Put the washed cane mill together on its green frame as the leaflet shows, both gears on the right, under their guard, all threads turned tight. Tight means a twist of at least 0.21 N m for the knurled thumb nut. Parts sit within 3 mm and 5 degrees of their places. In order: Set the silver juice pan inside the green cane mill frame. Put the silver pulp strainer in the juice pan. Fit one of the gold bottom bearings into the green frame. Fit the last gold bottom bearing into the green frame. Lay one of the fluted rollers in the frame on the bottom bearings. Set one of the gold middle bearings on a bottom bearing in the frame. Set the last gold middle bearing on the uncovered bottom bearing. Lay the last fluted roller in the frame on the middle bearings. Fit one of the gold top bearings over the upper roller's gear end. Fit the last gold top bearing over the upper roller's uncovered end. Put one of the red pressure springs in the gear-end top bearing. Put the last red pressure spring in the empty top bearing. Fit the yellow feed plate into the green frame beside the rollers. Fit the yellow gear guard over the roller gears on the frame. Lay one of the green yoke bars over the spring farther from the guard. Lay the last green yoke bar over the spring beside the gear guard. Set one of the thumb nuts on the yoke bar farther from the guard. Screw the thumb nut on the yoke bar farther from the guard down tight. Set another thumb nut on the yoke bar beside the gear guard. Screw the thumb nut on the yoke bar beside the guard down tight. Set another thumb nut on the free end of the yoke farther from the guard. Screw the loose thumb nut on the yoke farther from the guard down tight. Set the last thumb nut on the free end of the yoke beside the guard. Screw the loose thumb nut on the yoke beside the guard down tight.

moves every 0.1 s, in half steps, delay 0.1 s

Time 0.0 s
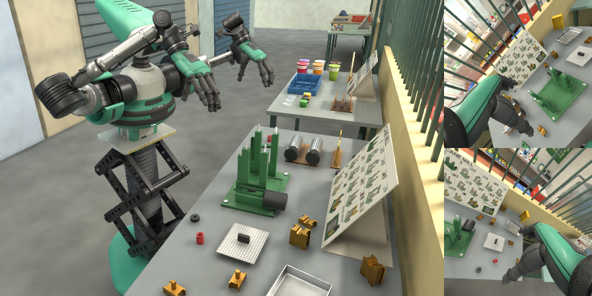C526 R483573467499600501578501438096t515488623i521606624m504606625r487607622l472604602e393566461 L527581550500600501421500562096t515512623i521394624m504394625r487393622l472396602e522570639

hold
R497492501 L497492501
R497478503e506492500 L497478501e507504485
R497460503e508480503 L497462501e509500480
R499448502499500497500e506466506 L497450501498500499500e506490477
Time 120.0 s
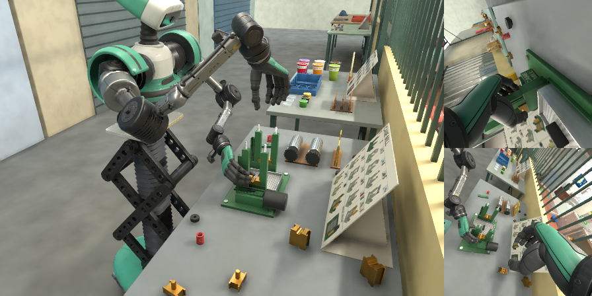C526 R526573463500600501566500576042t515518624i521575625m504576626r488576621l472578609e450577443 L523656504586539468539490592042t515482624i521425625m504425625r488425622l472422610e506619622

L451476521
L443470525t500503500i500497500m500496500r500496500l500497500
L446460524502498501500t500508500i500491500m500491500r500491500l500492500
L454448525501494503500t500510500i500489500m500489500r500489500l500490500
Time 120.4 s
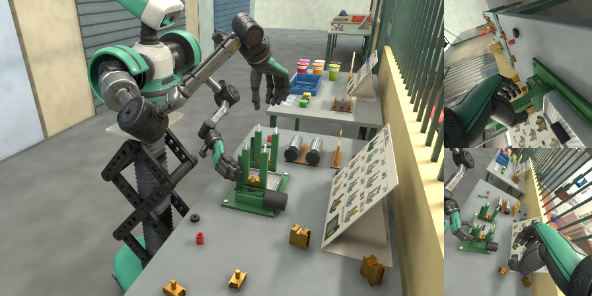C526 R526573463500600501566499576042t515518624i521575625m504576626r488576621l472578609e450577443 L512650509586539468539490592046t515484624i521423625m504423625r488423622l472420610e504621626

L475426525502486507500i500492500e508494494
L496404526504480512500e519488481
L508392526505476516500e523486470
L516390528504474518500e522488461
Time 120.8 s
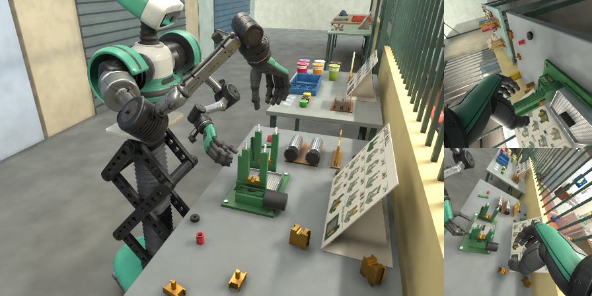C526 R526572463500600501566499576042t515518624i521575625m504576626r488576621l472578609e450577443 L507636514587544476532490594063t515492624i521414625m504414625r488413622l472411609e505619625

L527392534503470522500e522486454
L536398537503464524500
L553410543501458528500
L570426549500454532500
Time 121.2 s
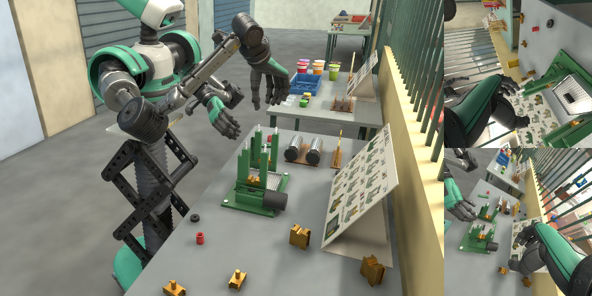C526 R526573463500600501566500576042t515518624i521575625m504576626r488576621l472578609e450577443 L512614522582557495513491599064t515493624i521414625m504413625r488413622l472411609e510617616

L586454552495452534500
L597480551493450534500
L603504551492452531500
L602522549489456528500
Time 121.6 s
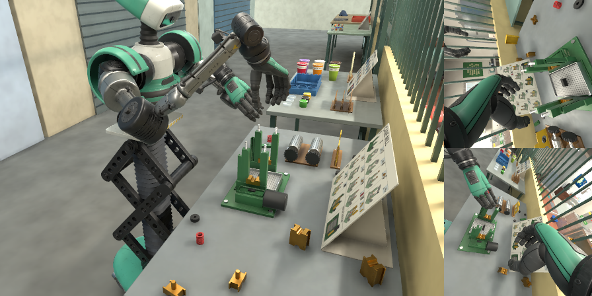C526 R526573463500600501566499576042t515518624i521575625m504576626r488576621l472578609e450577443 L530605535560577520477494597064t515493624i521414625m504413625r488413622l472411609e511615614

L601536546487458525500
L597544545488462523500
L593552544487464519500
L591556543486466516500
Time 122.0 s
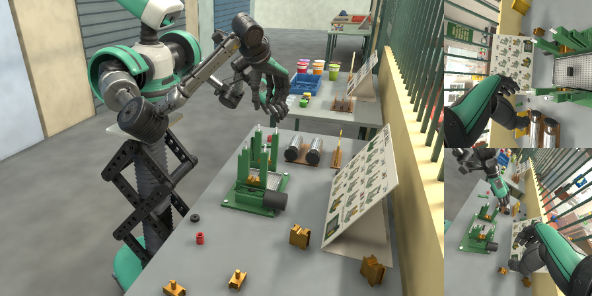C526 R526573463500600501566499576042t515518624i521575625m504576626r488576621l472578609e450577443 L548612544540588527453495588064t515493624i521414625m504413625r488413622l472411609e509617619

L589560544485468514500
L586562546485470514500
L585562547485472512500
L585562549484472511500
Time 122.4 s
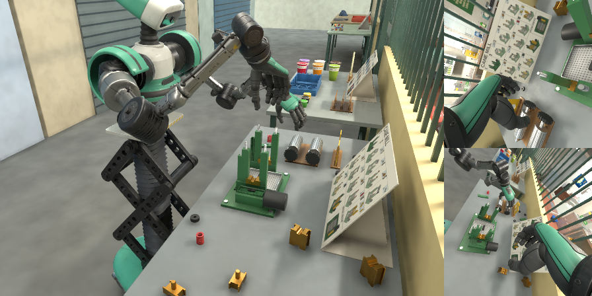C526 R526573463500600501566499575042t515518624i521575625m504576626r488576621l472578609e450577443 L566625554522595524434496575064t515493624i521414625m504413625r488413622l472411609e505619624

L582562551484472509500
L582562553484470509500
L580558556483472507500
L576554561483472507500
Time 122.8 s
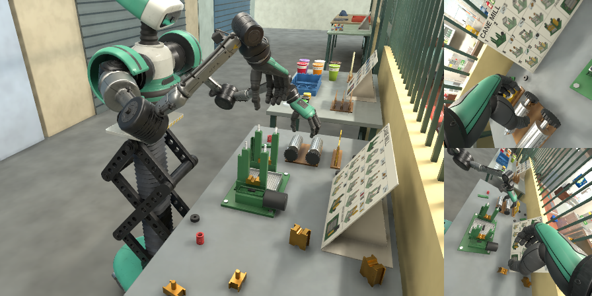C526 R526573463500600501566499575042t515518624i521575625m504576626r488576621l472578609e450577443 L585639566507599515418497557064t515493624i521414625m504413625r488413622l472411609e504620626

L572546568484474505500
L566534568484476503500
L549522556487480502500
L531510540491486501500
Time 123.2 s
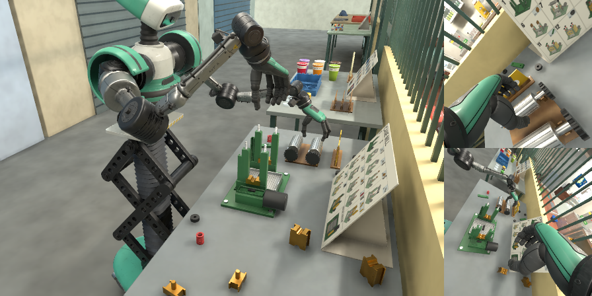C526 R527573463500600501566499576042t515518624i521575625m504576626r488576621l472578609e450577443 L598648578501600504410499543064t515493624i521414625m504413625r488413622l472411609e505619627

L516502520
L506500506
L502500501
hold
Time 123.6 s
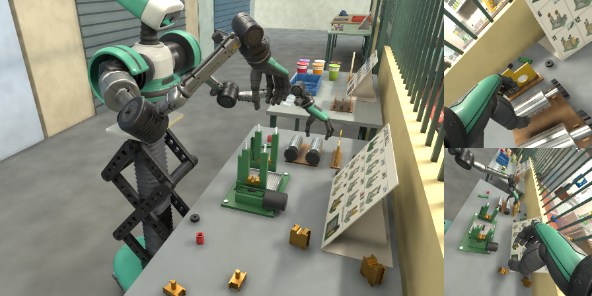C526 R526573463500600501566500575042t515518624i521575625m504576626r488576621l472578609e450577443 L603649583500600500407500537064t515493624i521414625m504413625r488413622l472411609e506618627

hold
L499512502
L497528501500498500500
L496542501
L496548501498498499500
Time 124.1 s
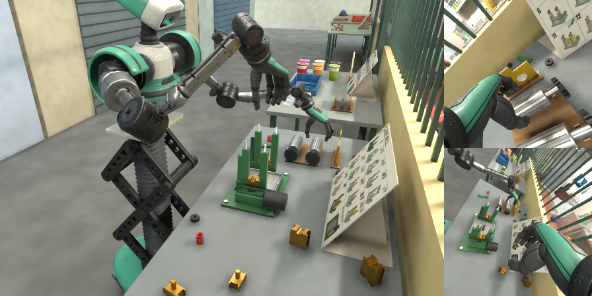C526 R526573463500600501566500576042t515518624i521575625m504576626r488576621l472578609e450577443 L603652584500600500407500537064t515493624i521414625m504413625r488413622l472411609e505619627

L497544501
L499534502
L499530502
L498526499
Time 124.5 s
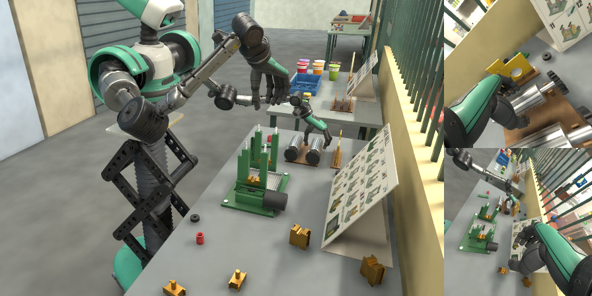C526 R527573463500600501566500576042t515518624i521575625m504576626r488576621l472578609e450577443 L603662584501600499407501536064t515493624i521414625m504413625r488413622l472411609e503622626

L498516499
hold
hold
Lt500496500i500504500m500503500r500502500l500501500
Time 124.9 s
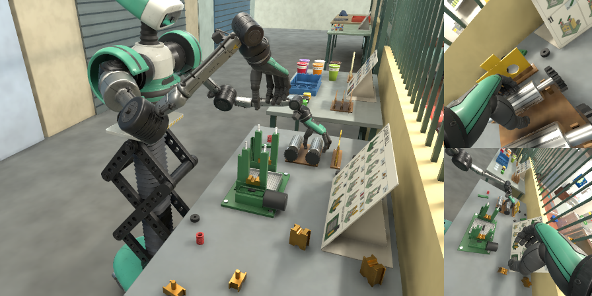C526 R526573463500600501566500576042t515518624i521575625m504576626r488576621l472578609e450577443 L602665584501600500407501536064t515493624i521414625m504413625r488413622l472411609e502622626

Lt500490500i500509500m500508500r500508500l500506500
Lt500487500i500513500m500512500r500512500l500510500
Lt500488500i500512500m500512500r500512500l500510499
Lt500490500i500499500m500499500r500501500l500510500
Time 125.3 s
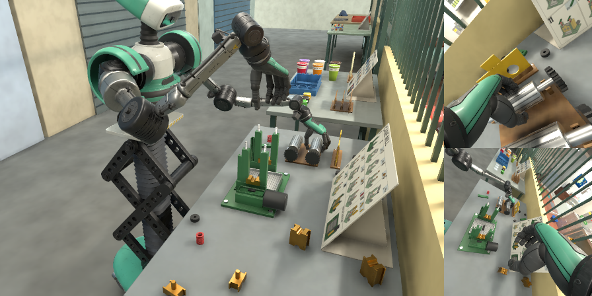C526 R527573463500600501566500575042t515518624i521575625m504576626r488576621l472578609e450577443 L603665584501600499407501536045t515483624i521423625m504422625r488422622l472421609e502622626

Lt500496500i500502500m500500499r500501499l500504500
Lt501483497i499508499m500503499r500503499l500501500
Lt502473492i499516497m500509498
Lt502471491i499517496m500510498l500502500
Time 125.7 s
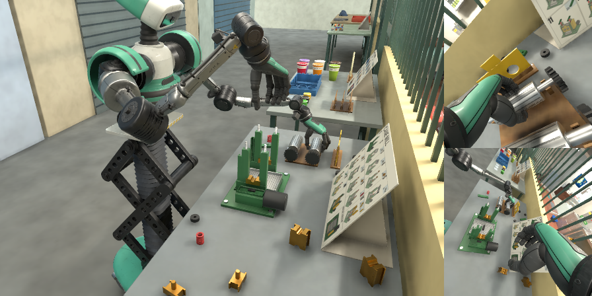C526 R526573463500600501566500575042t515518624i521575625m504576626r488576621l472578609e450577443 L602665584501600500407501536044t515481625i521422625m504421625r488421622l472424609e502622626

Lt503470491i500519496m500511498r500505499
hold
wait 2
L500488500
L500476500
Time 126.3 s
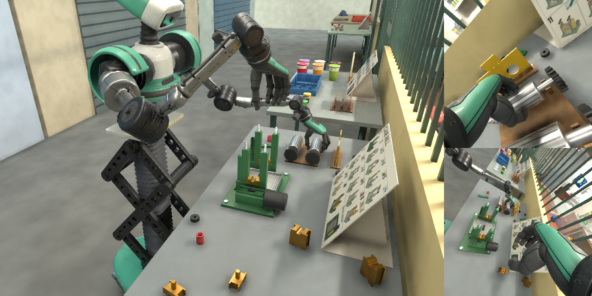C526 R527573463500600501566500575042t515518624i521575625m504576626r488576621l472578609e450577443 L602665584500600500407500536043t515481624i521423625m504422625r487422621l472424609e502622626

L500464500
L498452499
L497450495
L496448488t501469491l500502500
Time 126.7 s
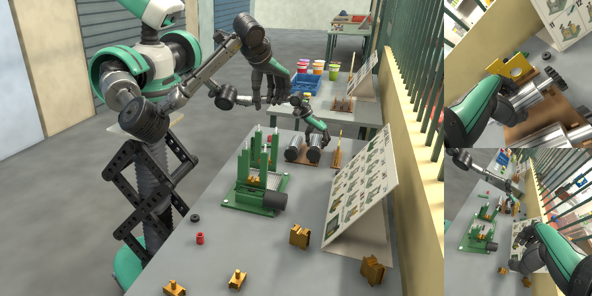C526 R527573463500600501566500576042t515518624i521575625m504576626r488576621l472578609e450577443 L602659584500600500407500536043t517481624i521423625m504423625r487423621l472425609e503621627

L487434475
L480424460
L471418448
L465418442t500469490
